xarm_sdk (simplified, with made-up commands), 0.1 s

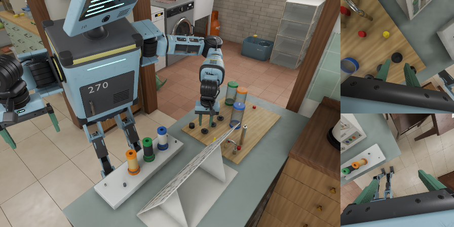R 392 -331 1183, 0 0 -100, 0 -100 0, 110. L 404 346 896, -1 0 -100, -64 -76 0, 38. Base. Camera 1023 -263 1650, -65 42 -63, 56 83 -2
right.set_servo_cartesian([391.5, -330.7, 1183.1, -180.0, -0.1, 0.1])
right.set_gripper_position(850)
left.set_servo_cartesian([404.1, 345.7, 895.7, 179.8, 0.3, -40.1])
left.set_gripper_position(293)
base.move(0.0, 0.0, 0.0)

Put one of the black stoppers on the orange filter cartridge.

right.set_servo_cartesian([391.4, -331.0, 1183.5, -180.0, -0.1, 0.1])
left.set_servo_cartesian([404.0, 346.7, 886.4, 180.0, 0.3, -40.0])
base.move(-0.2, 0.1, 0.0)
